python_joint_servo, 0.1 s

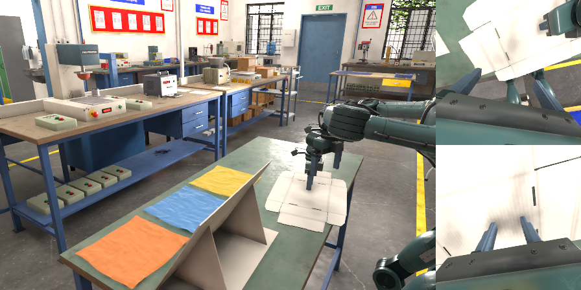R joints 83 19 -108 77 -92 69 -130, 505 -80 17, 0 0 -100, 17 -99 0, 50. L joints 102 29 -102 106 99 -81 49, 417 83 177, -1 0 -100, -45 -89 0, 110. Torso joints 402. Base. Camera 214 1141 621, 50 -80 -33, -84 -54 1
right.servo_j([1.454, 0.331, -1.892, 1.350, -1.604, 1.196, -2.268])
right.gripper.move(0.050)
left.servo_j([1.776, 0.514, -1.788, 1.858, 1.720, -1.417, 0.850])
left.gripper.move(0.110)
torso.move(0.402)
base.move(0.000, 0.000, 0.000)

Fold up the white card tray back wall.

right.servo_j([1.453, 0.330, -1.892, 1.349, -1.605, 1.195, -2.268])
left.servo_j([1.745, 0.497, -1.807, 1.875, 1.681, -1.388, 0.737])
